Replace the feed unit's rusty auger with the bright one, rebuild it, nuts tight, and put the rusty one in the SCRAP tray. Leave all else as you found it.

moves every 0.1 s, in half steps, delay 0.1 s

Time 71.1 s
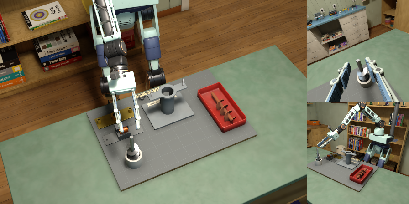C550 R464800475517551416402500480045e434712601

hold
hold
hold
R502518482e498524486
R505536466e497548473
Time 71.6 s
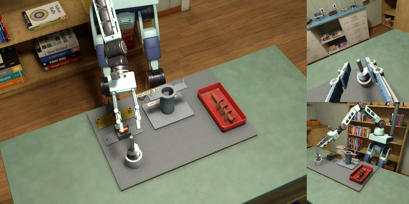C550 R465800474517551416402500480045e434713600

R505542461e497554470
R506530468e503544476
R502516482e505524488
Re502508496
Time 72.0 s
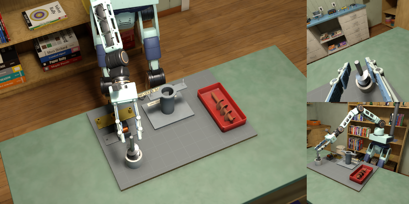C550 R466809467517551416402500480045e435723595

hold
R499498501500500500460
R500500500500500500460
R500500500500500500460
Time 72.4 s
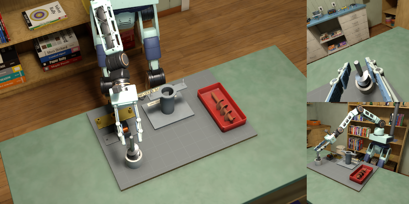C550 R466808467517551416402500480038e434723595

R500500500500500500462
hold
hold
hold
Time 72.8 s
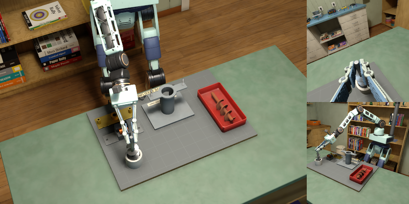C550 R466808467517551416402500480013e434723595

hold
hold
hold
R500472500
R500446500
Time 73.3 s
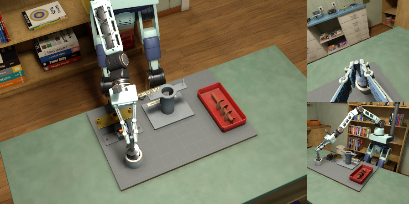C550 R466808467517552416402500480013e435721595

R500424500
R503420503
R510410518
R519402534
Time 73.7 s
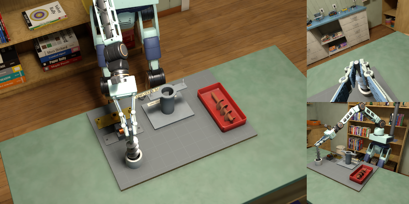C550 R466793467517552416402500480013e438710601

R523396544
R527402548
R535416560500498500500
R543436575500496500500
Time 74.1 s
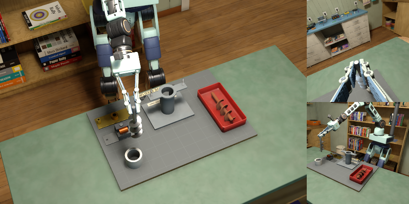C550 R471772477517552416402500480013e445694614

R549466588500492500500
R553490595500490500500
R553502598500490500500
R556506598500490500500
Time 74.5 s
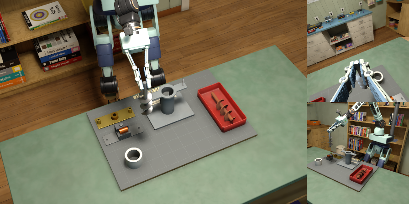C550 R482765496522551417403500475013e444683628

R556506598501488499500
R556508598501488499500
R553512595500490500500
R549520585500490500500
